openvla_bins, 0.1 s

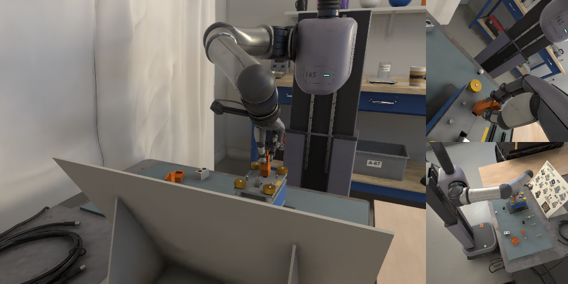R 119 35 690, 0 95 31, 53 -26 80, 7, tips 13 29 105, 21 48 106, 6 50 105, -8 36 47. Base. Camera 1146, 0 -95 -31

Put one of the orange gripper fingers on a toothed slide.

129 127 130 128 128 128 0 128 128 128 128 128 128 128 128 128 128 128 128 128 128 128
